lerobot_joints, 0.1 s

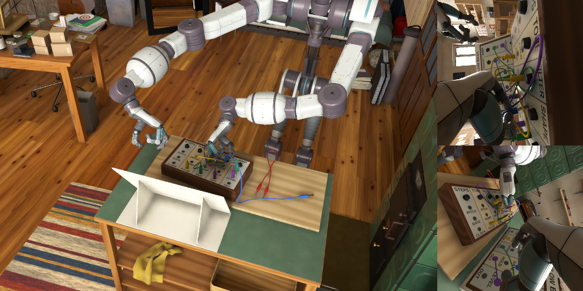R joints 88 40 -84 32 134 -77 -134, 880 -453 1005, 48 14 -87, -27 96 0, 35, tips 23 20 140, 23 96 142, 9 54 93. L joints 75 0 -99 79 -2 -89 37, 737 -173 921, 54 67 -52, -81 59 -8, 0, tips 23 -43 134, 27 -69 137, 9 -56 77. Torso joints 554. Base. Camera 1869 211 2044, -71 -26 -66, -38 92 4
{"right_j1.pos": 87.6, "right_j2.pos": 40.0, "right_j3.pos": -84.4, "right_j4.pos": 32.0, "right_j5.pos": 134.4, "right_j6.pos": -76.6, "right_j7.pos": -134.4, "right_grip.pos": 29, "right_thumb_x.pos": 23.3, "right_thumb_y.pos": 20.0, "right_thumb_z.pos": 140.0, "right_index_x.pos": 23.0, "right_index_y.pos": 96.3, "right_index_z.pos": 141.5, "right_middle_x.pos": 8.9, "right_middle_y.pos": 54.2, "right_middle_z.pos": 93.3, "left_j1.pos": 75.2, "left_j2.pos": 0.1, "left_j3.pos": -99.0, "left_j4.pos": 78.6, "left_j5.pos": -1.8, "left_j6.pos": -89.4, "left_j7.pos": 37.3, "left_grip.pos": 0, "left_thumb_x.pos": 22.8, "left_thumb_y.pos": -43.4, "left_thumb_z.pos": 133.9, "left_index_x.pos": 27.0, "left_index_y.pos": -69.1, "left_index_z.pos": 136.9, "left_middle_x.pos": 8.9, "left_middle_y.pos": -56.0, "left_middle_z.pos": 77.3, "t1.pos": 553.5, "forward.pos": 0.0, "left.pos": 0.0, "turn_left.pos": 0.0}

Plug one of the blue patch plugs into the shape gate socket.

{"right_j1.pos": 87.6, "right_j2.pos": 40.0, "right_j3.pos": -84.4, "right_j4.pos": 31.8, "right_j5.pos": 134.4, "right_j6.pos": -76.6, "right_j7.pos": -134.5, "right_grip.pos": 30, "right_thumb_x.pos": 23.3, "right_thumb_y.pos": 19.9, "right_thumb_z.pos": 140.0, "right_index_x.pos": 23.0, "right_index_y.pos": 96.8, "right_index_z.pos": 141.4, "right_middle_x.pos": 8.9, "right_middle_y.pos": 54.2, "right_middle_z.pos": 93.4, "left_j1.pos": 75.2, "left_j2.pos": 0.1, "left_j3.pos": -99.1, "left_j4.pos": 78.4, "left_j5.pos": -1.8, "left_j6.pos": -89.4, "left_j7.pos": 37.2, "left_grip.pos": 0, "left_thumb_x.pos": 24.9, "left_thumb_y.pos": -55.4, "left_thumb_z.pos": 127.9, "left_index_x.pos": 29.0, "left_index_y.pos": -57.1, "left_index_z.pos": 129.9, "left_middle_x.pos": 8.9, "left_middle_y.pos": -55.5, "left_middle_z.pos": 77.7, "t1.pos": 553.6, "forward.pos": -0.1, "left.pos": -0.1, "turn_left.pos": 0.0}
